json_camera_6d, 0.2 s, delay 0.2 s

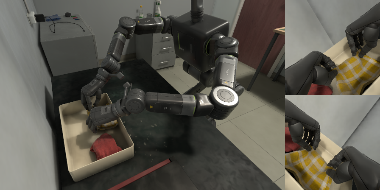R -236 62 770, -12 94 32, -69 15 -71, 4, tips 17 34 124, 22 53 126, 4 52 128, -13 47 121, -28 49 110. L -190 122 697, -35 66 67, 93 15 34, 0, tips 21 -47 121, 23 -63 127, 3 -57 126, -13 -51 122, -27 -52 109. Base. Camera 592, 1 -78 -62
{"right": {"position": [-0.236, 0.062, 0.770], "rotation": [0.712, 0.304, -0.633, -0.692, 0.152, -0.705], "gripper": 0.004, "thumb": [0.017, 0.034, 0.124], "index": [0.022, 0.053, 0.126], "middle": [0.004, 0.052, 0.128], "ring": [-0.013, 0.047, 0.121], "little": [-0.028, 0.049, 0.110]}, "left": {"position": [-0.190, 0.122, 0.697], "rotation": [-0.127, -0.741, 0.660, 0.928, 0.145, 0.343], "gripper": 0.000, "thumb": [0.021, -0.047, 0.121], "index": [0.023, -0.063, 0.127], "middle": [0.003, -0.057, 0.126], "ring": [-0.013, -0.051, 0.122], "little": [-0.027, -0.052, 0.109]}, "base": [0.000, 0.000, 0.000]}

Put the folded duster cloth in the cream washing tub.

{"right": {"position": [-0.262, 0.090, 0.774], "rotation": [0.719, 0.302, -0.626, -0.681, 0.124, -0.722], "gripper": 0.000, "thumb": [0.022, 0.077, 0.100], "index": [0.018, 0.023, 0.110], "middle": [0.005, 0.033, 0.117], "ring": [-0.013, 0.047, 0.121], "little": [-0.028, 0.049, 0.110]}, "left": {"position": [-0.215, 0.150, 0.703], "rotation": [-0.119, -0.742, 0.659, 0.919, 0.168, 0.356], "gripper": 0.000, "thumb": [0.022, -0.079, 0.100], "index": [0.019, -0.033, 0.113], "middle": [0.004, -0.044, 0.119], "ring": [-0.013, -0.051, 0.122], "little": [-0.027, -0.052, 0.109]}, "base": [0.000, 0.000, 0.000]}
